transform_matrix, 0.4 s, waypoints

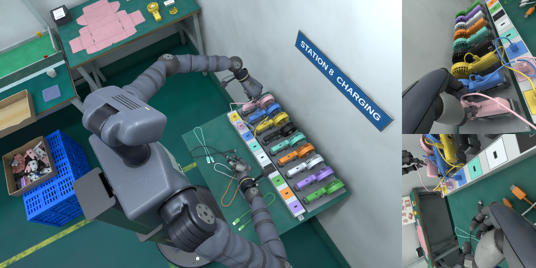R 350 7 115, -19 98 9, 60 19 -78, 12, tips 17 28 106, 18 66 108, 6 43 74, -10 40 66, -22 39 59. L 626 186 110, 11 -2 -99, -17 98 -4, 0, tips 15 -37 124, 17 -55 125, 7 -44 66, -10 -41 59, -21 -40 53. Base. Camera 118 -368 1224, 15 44 -88, 82 -55 -14
right matrix: 0.777 0.600 -0.191 0.350 0.093 0.190 0.977 0.007 0.623 -0.777 0.092 0.115; gripper: 0.012; thumb: 0.017 0.028 0.106; index: 0.018 0.066 0.108; middle: 0.006 0.043 0.074; ring: -0.010 0.040 0.066; little: -0.022 0.039 0.059
left matrix: -0.978 -0.173 0.112 0.626 -0.176 0.984 -0.020 0.186 -0.107 -0.039 -0.993 0.110; gripper: 0.000; thumb: 0.015 -0.037 0.124; index: 0.017 -0.055 0.125; middle: 0.007 -0.044 0.066; ring: -0.010 -0.041 0.059; little: -0.021 -0.040 0.053
base: 0.000 0.000 0.000

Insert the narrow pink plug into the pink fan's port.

right matrix: 0.777 0.600 -0.191 0.349 0.093 0.190 0.977 0.007 0.623 -0.777 0.092 0.115; gripper: 0.011; thumb: 0.018 0.029 0.107; index: 0.017 0.066 0.108; middle: 0.006 0.044 0.074; little: -0.021 0.040 0.059
left matrix: -0.947 -0.300 0.113 0.627 -0.302 0.953 -0.004 0.185 -0.107 -0.038 -0.994 0.112; thumb: 0.016 -0.044 0.122; index: 0.017 -0.049 0.123
